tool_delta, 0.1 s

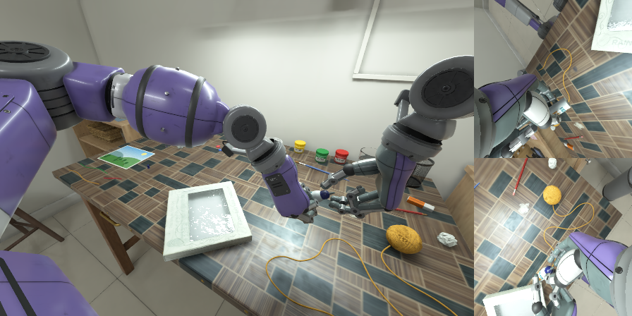R 190 242 283, -68 62 39, 53 78 -33, 24, tips 15 29 124, 24 67 125, 6 68 125, -10 40 65. L 150 276 302, 73 51 45, -7 -60 80, 17, tips 15 -30 125, 24 -62 125, 6 -62 125, -10 -43 56. Camera 1153, 0 50 87, 100 0 0

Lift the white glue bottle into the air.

R501499509500500500503t500497500i500500500m500500500r500500500 L500500500500500500485t504471489i498512496m499516493r500500500
